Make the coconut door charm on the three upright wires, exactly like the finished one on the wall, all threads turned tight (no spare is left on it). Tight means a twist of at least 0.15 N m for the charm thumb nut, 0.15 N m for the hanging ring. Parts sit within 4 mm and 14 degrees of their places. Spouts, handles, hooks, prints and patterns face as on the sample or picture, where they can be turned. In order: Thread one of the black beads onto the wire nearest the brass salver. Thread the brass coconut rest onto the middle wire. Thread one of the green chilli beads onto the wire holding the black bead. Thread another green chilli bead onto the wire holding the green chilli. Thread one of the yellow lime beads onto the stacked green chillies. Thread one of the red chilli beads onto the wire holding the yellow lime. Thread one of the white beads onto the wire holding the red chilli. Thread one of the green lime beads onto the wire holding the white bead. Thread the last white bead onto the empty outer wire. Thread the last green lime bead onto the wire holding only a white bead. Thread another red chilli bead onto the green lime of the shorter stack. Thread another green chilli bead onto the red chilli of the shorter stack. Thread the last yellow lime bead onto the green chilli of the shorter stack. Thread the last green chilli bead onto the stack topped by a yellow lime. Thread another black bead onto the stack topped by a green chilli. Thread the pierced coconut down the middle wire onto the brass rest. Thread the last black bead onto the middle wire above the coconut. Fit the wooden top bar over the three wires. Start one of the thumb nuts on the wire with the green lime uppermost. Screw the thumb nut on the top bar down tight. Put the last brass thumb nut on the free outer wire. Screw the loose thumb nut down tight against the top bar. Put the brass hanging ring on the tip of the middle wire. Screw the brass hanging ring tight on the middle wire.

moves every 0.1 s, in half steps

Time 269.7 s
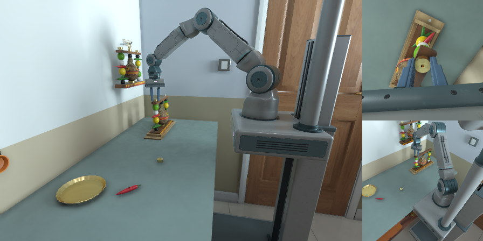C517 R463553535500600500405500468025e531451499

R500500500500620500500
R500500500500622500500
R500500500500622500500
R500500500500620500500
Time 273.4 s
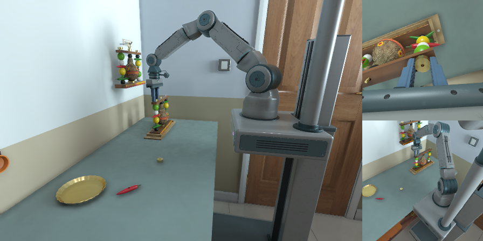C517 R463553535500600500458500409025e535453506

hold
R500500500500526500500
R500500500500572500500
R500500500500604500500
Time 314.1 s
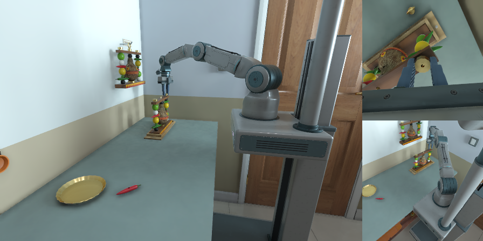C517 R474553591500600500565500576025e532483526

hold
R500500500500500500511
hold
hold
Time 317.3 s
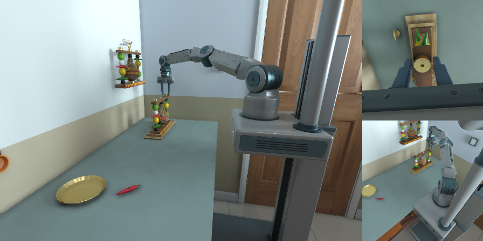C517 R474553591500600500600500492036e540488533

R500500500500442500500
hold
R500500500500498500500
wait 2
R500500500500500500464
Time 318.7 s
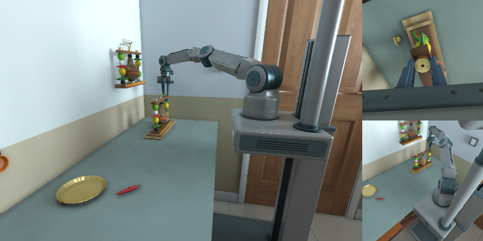C517 R474553591500600500592500461025e539488533

R500500500500614500500
R500500500500614500500
R500500500500614500500
R500500500500614500500
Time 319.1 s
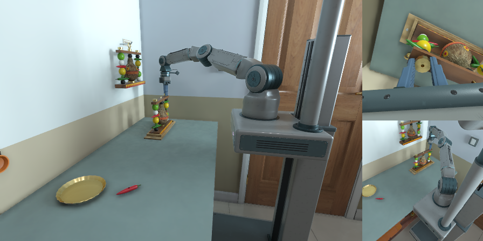C517 R474553591500600500522499402025e538487532

R500500500500614500500e499498498
R500500500500614500500
R500500500500614500500
R500500500500614500500
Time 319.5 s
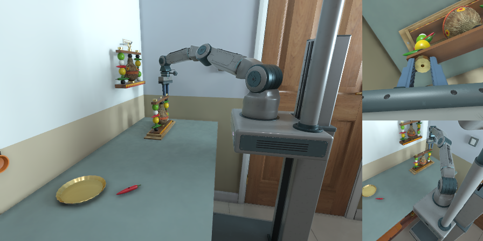C517 R474553591500600500442500419025e537486531

R500500500500614500500
R500500500500614500500
R500500500500614500500
R500500500500614500500
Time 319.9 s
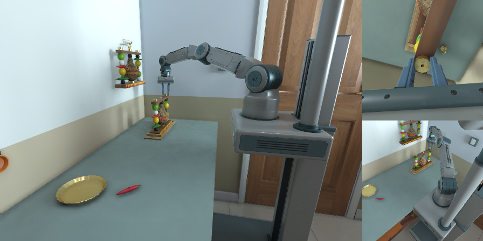C517 R474553591500600500401500490025e536485529

R500500500500614500500
R500500500500616500500e497498497
R500500500500616500500
R500500500500614500500
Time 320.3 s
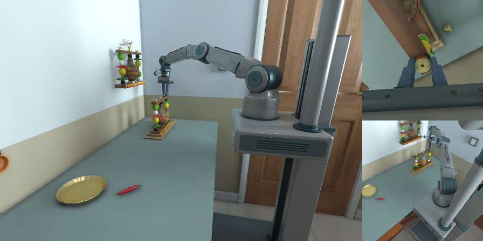C517 R474553591500600500420500560025e534485528

R500500500500614500500
R500500500500614500500
R500500500500614500500
R500500500500614500500
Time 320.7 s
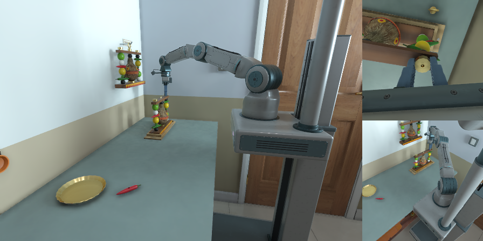C517 R474553591500600500502500600025e532484526

R500500500500614500500
R500500500500600500500
R500500500500558500500
hold
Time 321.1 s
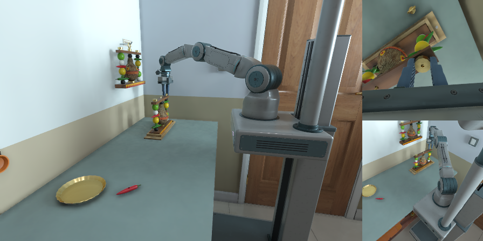C517 R474553591500600500564500577025e531484525

hold
R500500500500500500511
hold
hold
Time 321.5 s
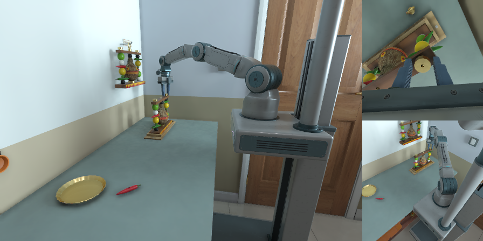C517 R474553591500600500565500576036e531484525

R500500500500466500500e509502508
R500500500500420500500
R502498499500394500500
R501498498500388500500
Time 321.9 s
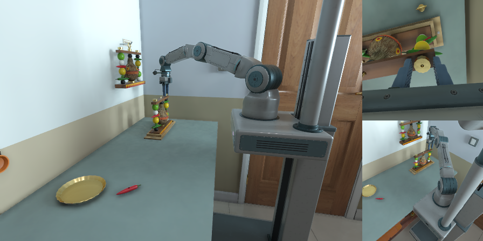C517 R474553591500600500522500598036e533484526

R499498498500386500500
R500500500500386500500
R501502502500386500500
R500500500500386500500
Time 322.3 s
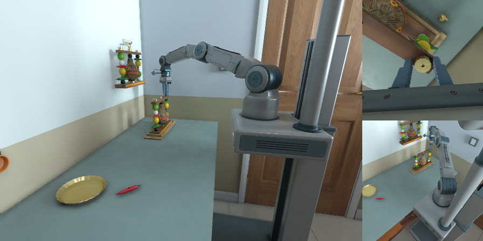C517 R474553591500600500442500581036e534484528

R500500500500386500500
R500500500499386498500
R500500500499386498500
R500500500500386500500e512506511
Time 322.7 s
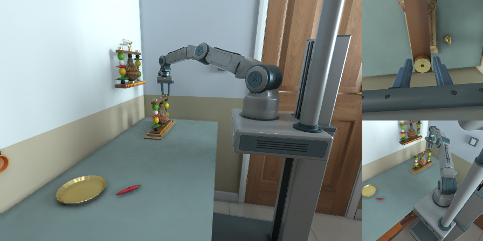C517 R474553591501600499401501510036e535486529

R502500499500386500500
R502500499500386500500
R499500498500386500500
R499500498500386500500
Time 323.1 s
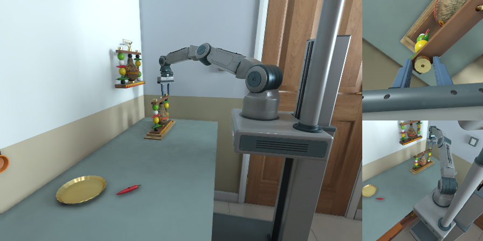C517 R474553591500600500426500432036e537486531

R500500500500386500500
R500500500500386500500
R500498500500386500500
R500500500500386500500
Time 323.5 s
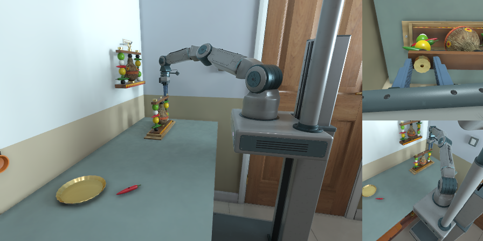C517 R474553591500600500502500400036e538486532

R500500500500386500500
R500500500500386500500
R500500500500386500500
R500500500500386500500e507510508
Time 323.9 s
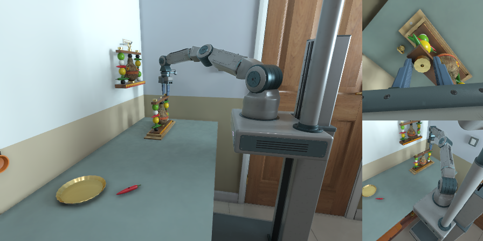C517 R474553591500600500576500435036e539487532

R500500500500386500500
R501500502500386500500
R500500500500418500500
R500500500502464499500
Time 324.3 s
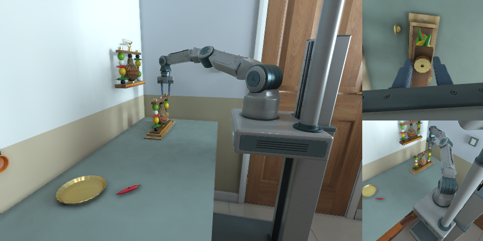C517 R474553591500600500600500501036e540489534

hold
hold
R500500500500502500464
hold
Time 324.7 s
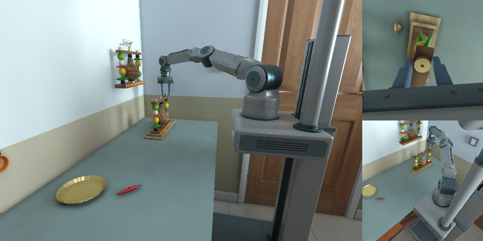C517 R474553591500600500600500508025e540489534

hold
hold
hold
R499500498500532500500
R499500498500576500500
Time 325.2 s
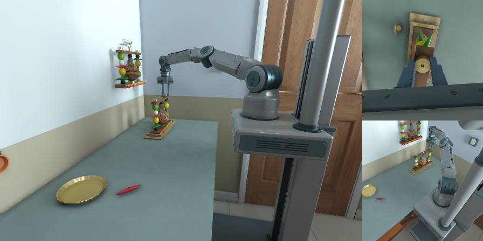C517 R474553591500600500600500499025e540489533

R500500500500602500500
R500500500500608500500
R500500500501610502500e499498502
R500500500501610502500
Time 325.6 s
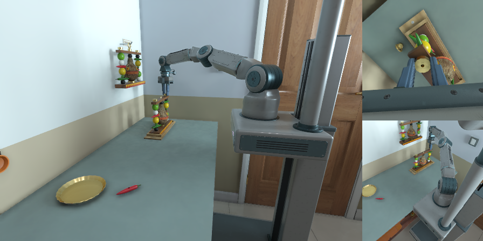C517 R474553591501600500571499429025e539488533

R500500500500610500500
R500500500500610500500
R500500500500610500500
R500500500500610500500
